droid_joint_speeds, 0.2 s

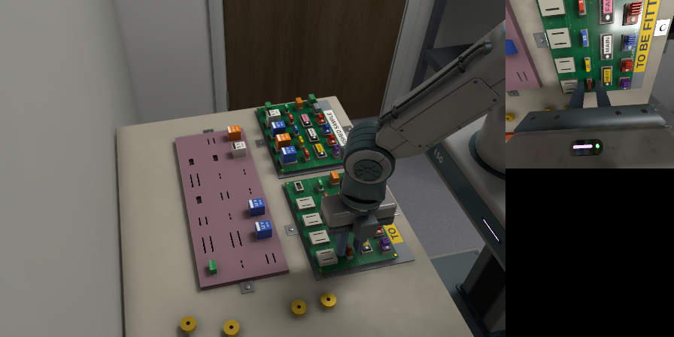R joints -56 36 -48 127 48 37 63, 437 113 28, 0 1 -100, -100 0 0, 21. Torso joints 548. Base. Camera 711 566 730, -15 -69 -71, -98 22 0

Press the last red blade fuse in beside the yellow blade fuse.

[-0.02, -0.02, -0.03, 0.00, -0.03, 0.02, 0.02, 0.81, 0.001, 0.000, 0.000, 0.00]
